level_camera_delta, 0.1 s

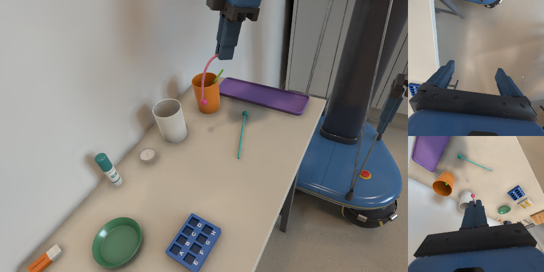R 3 265 471, -27 96 -11, 36 -1 -93, 4. L 293 336 284, 0 100 0, 86 0 -51, 94. Camera 1294, -10 72 69, 99 14 0

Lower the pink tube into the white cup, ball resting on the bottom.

R455496514500500501496 L500500500
